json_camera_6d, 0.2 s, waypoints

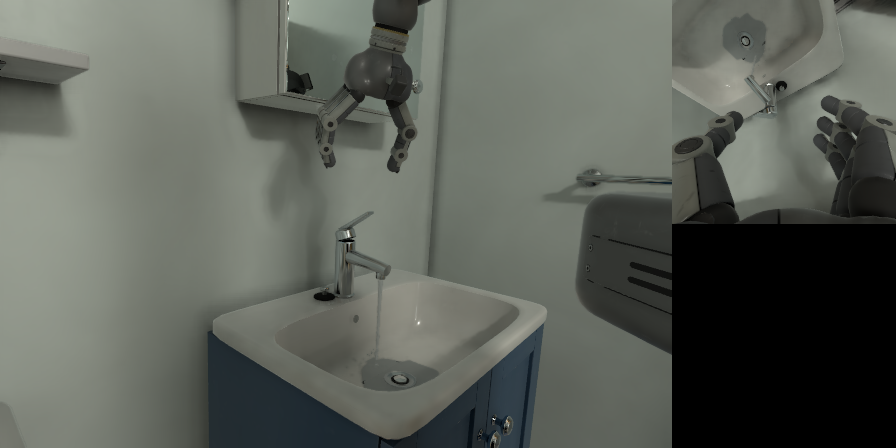R 42 -124 703, -22 87 44, -96 -12 -24, 102, tips 0 -69 176, 30 57 178, 0 57 178, -30 57 178. Camera 1132, 4 -99 -15
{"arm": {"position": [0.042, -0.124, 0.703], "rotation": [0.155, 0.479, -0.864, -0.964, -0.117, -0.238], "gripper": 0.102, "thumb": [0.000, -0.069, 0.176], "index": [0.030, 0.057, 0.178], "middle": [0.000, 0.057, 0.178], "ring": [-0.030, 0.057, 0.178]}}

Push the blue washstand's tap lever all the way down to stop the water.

{"arm": {"position": [0.059, -0.120, 0.748], "rotation": [0.159, 0.573, -0.804, -0.952, -0.127, -0.278], "gripper": 0.084, "thumb": [0.000, -0.060, 0.176], "index": [0.030, 0.045, 0.178], "middle": [0.000, 0.045, 0.178], "ring": [-0.030, 0.045, 0.178]}}
